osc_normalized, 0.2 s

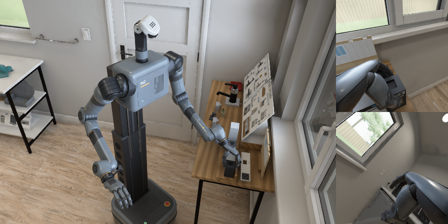R 400 -441 1074, 70 -13 -70, 69 -13 71, 63, tips 17 7 124, 27 86 125, 6 86 125, -16 86 121. L 561 216 941, 25 -39 -88, -87 -49 -3, 47, tips 17 -13 124, 26 -76 125, 6 -76 124, -15 -76 121. Base. Camera 1100 -911 2240, -54 58 -61, 72 69 2

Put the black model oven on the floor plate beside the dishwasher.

[0.000, 0.000, 0.000, 0.000, 0.000, 0.000, -0.31, 0.000, 0.000, 0.000, 0.000, 0.000, 0.000, 0.000, 0.000, 0.000, 0.000, 0.000, 0.000, 0.002, -0.001, -0.001, -0.007, -0.002, 0.006, 0.34, 0.000, 0.000, 0.000, 0.000, 0.000, 0.000, 0.000, 0.000, 0.000, 0.000, 0.000, 0.000, 0.000, 0.000, 0.000]
